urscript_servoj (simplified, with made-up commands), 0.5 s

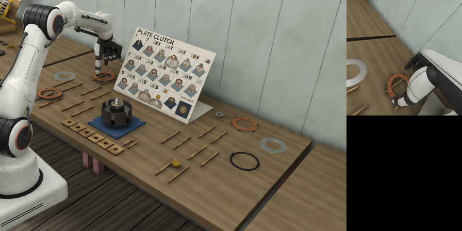R joints -27 35 76 9 40 -30, 701 406 58, -7 9 -99, 81 59 0, 70, tips 22 4 177, 21 129 178, 9 62 105, -14 57 94, -31 56 85. Torso joints 391. Base. Camera -289 -957 802, 64 57 -51, 70 -71 7
servoj([-0.4695, 0.6095, 1.3335, 0.1627, 0.6917, -0.5233])
rq_move(124)
set_thumb([0.022, 0.004, 0.177])
set_index([0.021, 0.129, 0.178])
set_middle([0.009, 0.062, 0.105])
set_ring([-0.014, 0.057, 0.094])
set_little([-0.031, 0.056, 0.085])
set_torso([0.391])
set_base([0.000, 0.000, 0.0000])

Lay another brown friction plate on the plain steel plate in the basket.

servoj([-0.4659, 0.6273, 1.3785, 0.2163, 0.6212, -0.5503])
set_middle([0.009, 0.062, 0.106])
set_little([-0.030, 0.056, 0.085])
